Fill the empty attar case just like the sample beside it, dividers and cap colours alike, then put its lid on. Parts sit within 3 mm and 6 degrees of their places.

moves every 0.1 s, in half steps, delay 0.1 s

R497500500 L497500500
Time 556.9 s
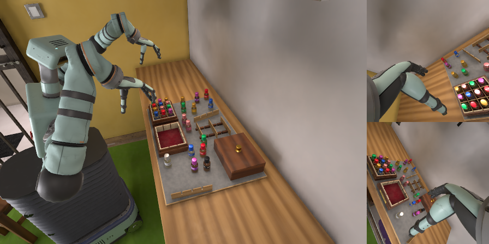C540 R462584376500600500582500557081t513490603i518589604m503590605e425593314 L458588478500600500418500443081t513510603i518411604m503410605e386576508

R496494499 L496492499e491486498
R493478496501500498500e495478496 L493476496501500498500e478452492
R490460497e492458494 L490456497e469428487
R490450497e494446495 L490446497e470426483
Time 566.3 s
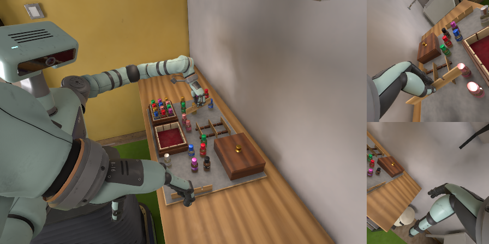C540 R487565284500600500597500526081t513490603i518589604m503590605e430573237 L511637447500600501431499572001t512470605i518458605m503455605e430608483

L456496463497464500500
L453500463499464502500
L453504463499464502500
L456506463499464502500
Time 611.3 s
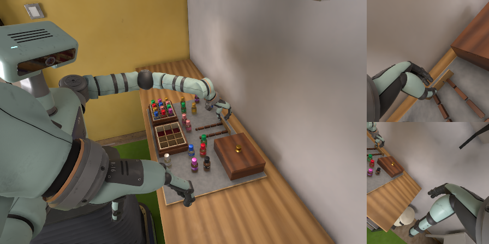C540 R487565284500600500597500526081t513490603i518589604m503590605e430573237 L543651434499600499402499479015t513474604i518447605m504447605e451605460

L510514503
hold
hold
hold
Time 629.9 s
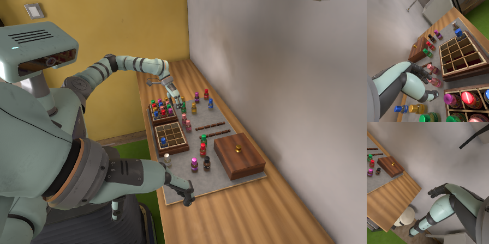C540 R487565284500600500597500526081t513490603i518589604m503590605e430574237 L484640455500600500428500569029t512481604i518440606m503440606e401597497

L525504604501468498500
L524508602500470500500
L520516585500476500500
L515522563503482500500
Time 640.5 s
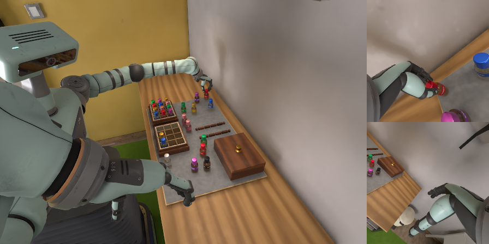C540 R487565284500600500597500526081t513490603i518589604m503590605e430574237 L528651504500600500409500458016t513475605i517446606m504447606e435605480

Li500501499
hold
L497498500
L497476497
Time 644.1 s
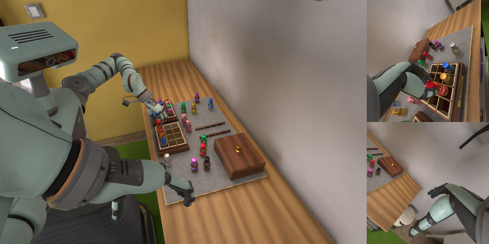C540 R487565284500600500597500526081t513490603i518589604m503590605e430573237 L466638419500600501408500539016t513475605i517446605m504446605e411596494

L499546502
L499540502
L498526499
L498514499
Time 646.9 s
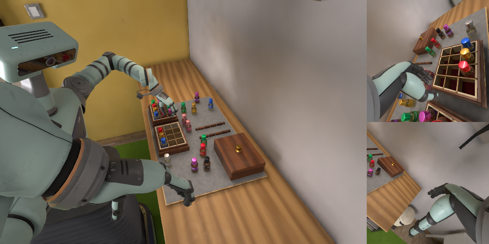C540 R487565284500600500597500526081t513490603i518589604m503590605e430574237 L477642440499600500409499541029t513481605i518440605m503440606e400594498

L544500587
L543504586500502500500
L541506584500504500500
L534512568
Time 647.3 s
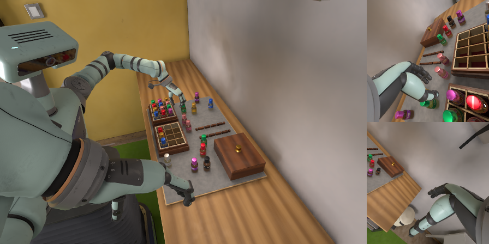C540 R487565284500600500597500526081t513490603i518589604m503590605e430574237 L487642460499600500409499542029t513481605i518440605m503440606e399594498

L523516548
L511510525
hold
hold
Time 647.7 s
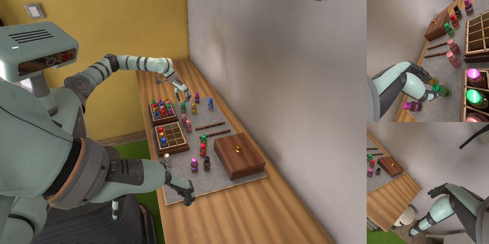C540 R487565284500600500597500526081t513490603i518589604m503590605e430574237 L493644471499600500410499543029t513481605i518440605m503440606e402597497

hold
hold
L499524502t500493500i500505500m500506500
L500542503
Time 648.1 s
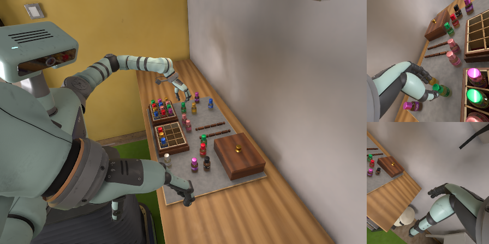C540 R487565284500600500597500526081t513490603i518589604m503590605e430574237 L493644471499600500410499543029t513481605i518440605m503440606e402597497

L499534502t500493500i500505500m500506500
L497518500t500494500i500505500m500506500
Lt500499500i501500500m500506500
Lt500496499i500502500m500501499
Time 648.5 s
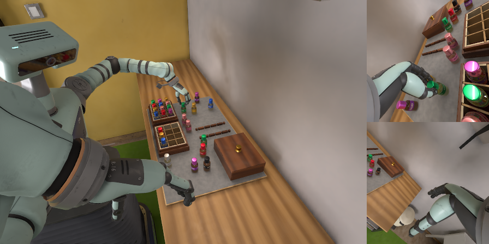C540 R487565284500600500597500526081t513490603i518589604m503590605e430573237 L493650471499600500410499543016t513475605i518445605m503447606e402600497

Li500502499
hold
hold
L500498500
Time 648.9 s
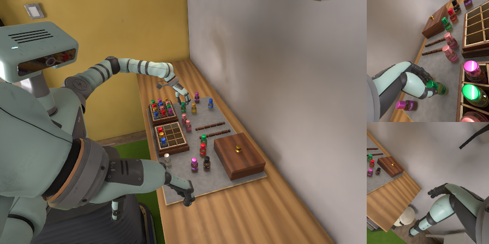C540 R487565284500600500597500526081t513490603i518589604m503590605e430573237 L493650471499600500410499543016t513474605i518445605m503447605e402600497

L498478499
L495452496
L487428484500498497500e490456502
L477416468
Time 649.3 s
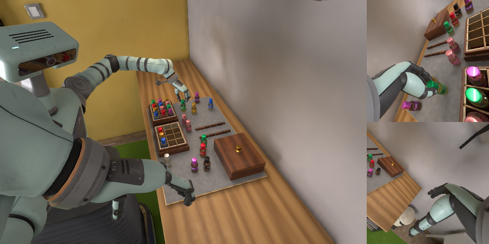C540 R487565284500600500597500526081t513490603i518589604m503590605e430574237 L492643471500600500410500543016t513474605i518445605m503447605e401598497

L464422449500498500500
L453440434
L447460424499498502500
L442476417
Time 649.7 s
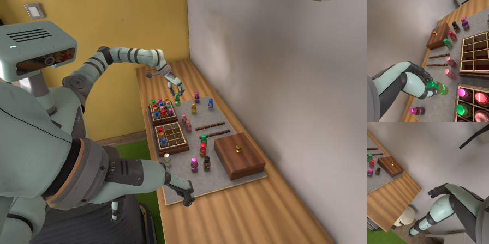C540 R487565284500600500597500526081t513490603i518589604m503590605e430573237 L484628459500600501409500541016t513474605i518445605m503447605e397587498

L439490414500498500500
L438500412500498500500
L440512413499498502500
L443524418
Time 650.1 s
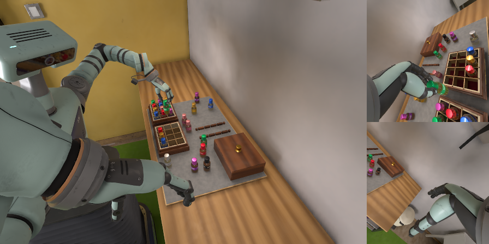C540 R487565284500600500597500526081t513490603i518589604m503590605e430573237 L471626440501600501408500539016t513474605i518445605m503447605e394583497

L456538437497498500500
L473548461e521540500
L486534483e513538500
Le503514500
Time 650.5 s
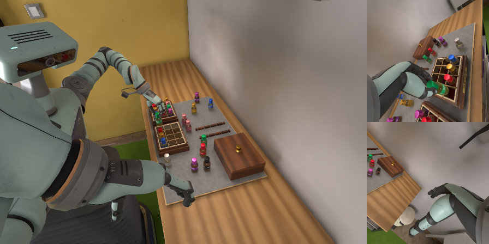C540 R487566284500600500597500526081t513490603i518589604m503590605e430574237 L463634428500600500408500538016t513474605i518445605m503447605e398588498

hold
hold
hold
L500502500
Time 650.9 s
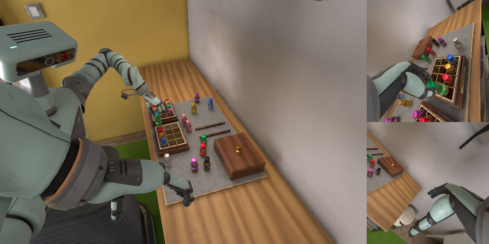C540 R487565284500600500597500526081t513490603i518589604m503590605e430573237 L463634428500600500408500538016t513474605i518445605m503447605e398590498

hold
hold
hold
L499512502500500503500
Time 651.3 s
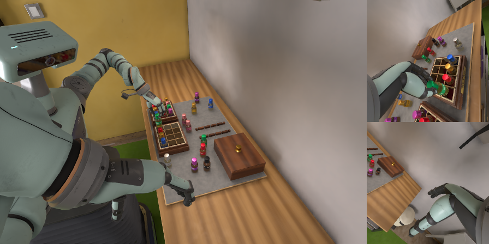C540 R487565284500600500597500526081t513490603i518589604m503590605e430573237 L463634428500600500408500538016t513474605i518445605m503447605e398590498

L500526503
L502538501500500503500
L500546500
L497546500
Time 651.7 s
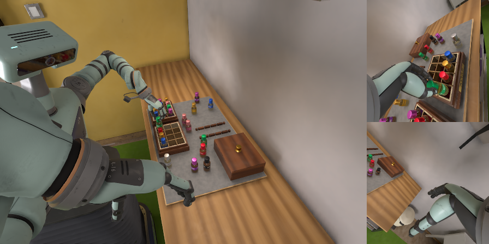C540 R487565284500600500597500526081t513490603i518589604m503590605e430573237 L464641428498600500408498538016t513474605i518445605m503447605e399593498

L497540500
L497526500
L498516499
hold
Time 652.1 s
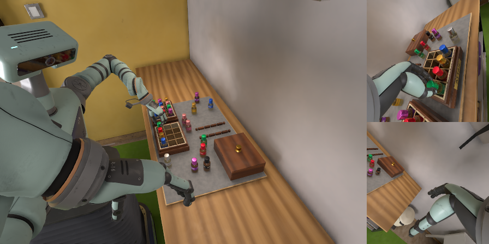C540 R487565284500600500597500526081t513490603i518589604m503590605e430573237 L464648429498600500408498538016t513474605i518445605m503447605e400598498

Lt501496499
hold
hold
L497504500t500498500i500501500m500501500
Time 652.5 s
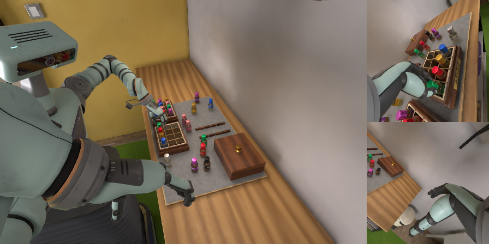C540 R487565284500600500597500526081t513490603i518589604m503590605e430573237 L464648428498600500408498538016t513474605i518445605m503447605e400599497

Lt499500500i500501500m500501500
Lt500501500i500499500m500499500
Lt500502500i500498500m500498500
Lt500502500i500497500m500497500
L498498499t500503500i500497500m500497500
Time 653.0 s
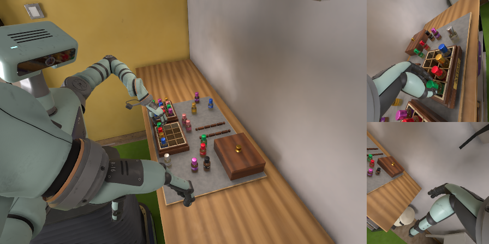C540 R487565284500600500597500526081t513490603i518589604m503590605e430573237 L464649428498600500408498538018t513476605i518444605m503446605e400599497

L501478498t500506500i500496500m500495500
L509456492i500498500
L533458473500504500500
L559472455500508500500
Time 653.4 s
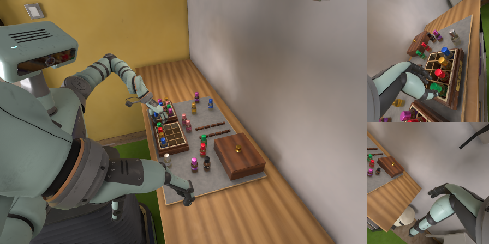C540 R487565284500600500597500526081t513490603i518589604m503590605e430573237 L465644428498600500408498538028t512481605i518440605m503441605e401596497

L573488444498510499500
L580498439500510497500
L580504439500510497500
L578504438500512497500t500499500
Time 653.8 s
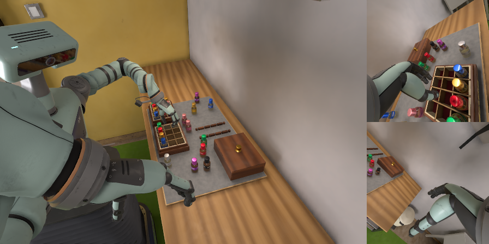C540 R487565284500600500597500526081t513490603i518589604m503590605e430573237 L480640416498600500411498545030t512482605i518440605m503440605e421602490

L580504436500512497500
L581506438500510497500
L581510440498510496500
L577512442498510496500
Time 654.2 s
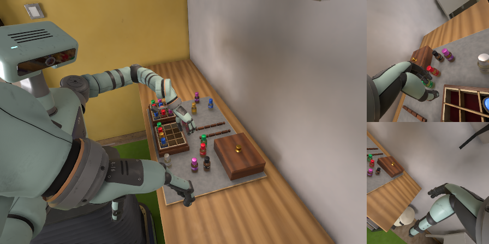C540 R487565284500600500597500526081t513490603i518589604m503590605e430573237 L498640403498600500415498552029t513481605i518440605m503440605e439606476

L563516453500508497500
L545518465500506497500
L523514482
L505506497
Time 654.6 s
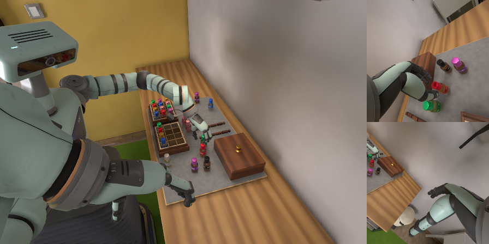C540 R487565284500600500597500526081t513490603i518589604m503590605e430573237 L512643392498600500418499558029t513481605i518440605m503440605e449609463

L499502502
hold
hold
L499522502500500497500t500495500i500503500m500503500
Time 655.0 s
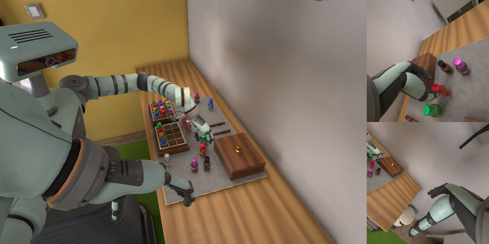C540 R487565284500600500597500526081t513490603i518589604m503590605e430573237 L513644391499600500418499558029t513481605i518440605m503440605e449609462

L499540504t500493500i500505500m500506500
L497534503i500505500
L499518502t500494500i500505500m500506500
Lt500494500i500505500m500506500
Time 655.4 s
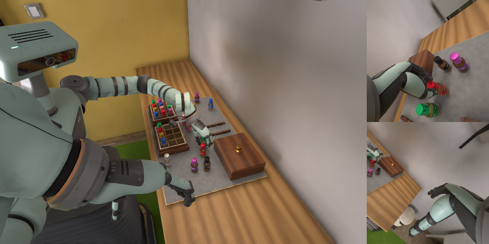C540 R487565284500600500597500526081t513490603i518589604m503590605e430573237 L513650392500600500418500558018t513475605i518445605m503445606e448613462

L497502500t500498499i499501500m500501500
Lt500495498i499502499m500501499
hold
hold
L497498500
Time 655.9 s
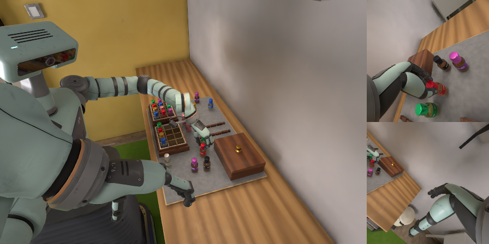C540 R487565284500600500597500526081t513490603i518589604m503590605e430573237 L513650392500600500418500558015t513474605i518445605m503446606e448613462

L495480503
L488458505500502500500
L464446512500512500500
L439444519500520500500
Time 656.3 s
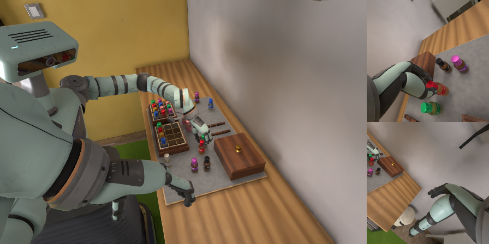C540 R487565284500600500597500526081t513490603i518589604m503590605e430573237 L511644392501600500419500559016t513474605i518445605m503446606e448610463

L422452528500526500500
L412466530499528502500
L408478532499528502500
L410486532500526503500
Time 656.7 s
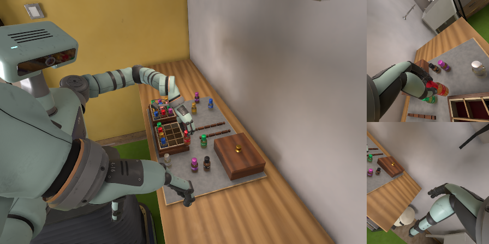C540 R487565284500600500596500526081t513490603i518589604m503590605e430573237 L494635398501600500432501573016t513474605i518445605m503446606e440605474

L424498525500522503500
L443508518500514503500
L470508511502508501500
L489504504
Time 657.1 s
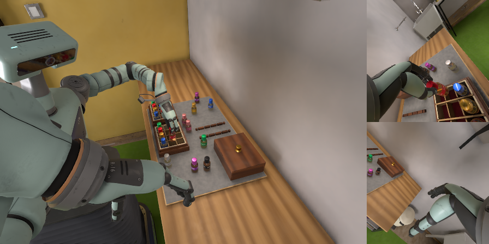C540 R487565284500600500597500526081t513490603i518589604m503590605e430573237 L480634403501600500443500582016t513474605i518445605m503446606e430604484

L497502500499500502500
hold
hold
hold
hold
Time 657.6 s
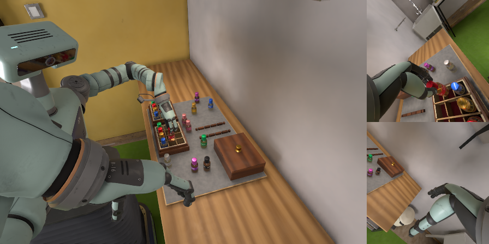C540 R487565284500600500597500526081t513490603i518589604m503590605e430573237 L480635403500600500443500582016t513474605i518445605m503446606e429604484

L497512500500500497500
L497526500498502496500
L497538500
L497546500498500499500
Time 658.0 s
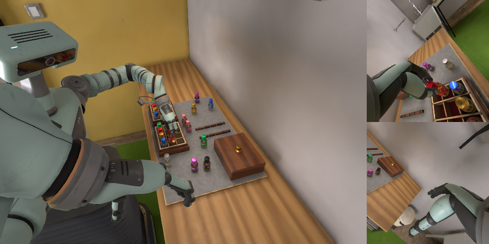C540 R487565284500600500597500526081t513490603i518589604m503590605e430573237 L480638403502600499444502583016t513474605i518445605m503446606e429606484

L497546500
L497540500e493532496
L497528500
L497514500
